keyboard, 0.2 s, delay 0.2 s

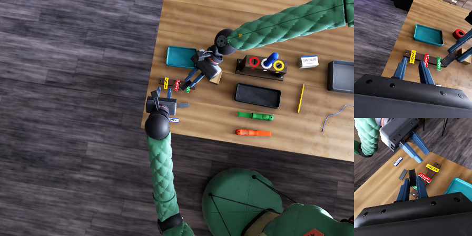R 59 919 268, -58 65 -49, -65 0 76, 18. L -46 946 235, 8 64 77, 99 0 -10, 32. Camera 1804, 1 99 13, 100 -1 0

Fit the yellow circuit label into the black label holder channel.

R> x18 L> d1 f14 w8 x6
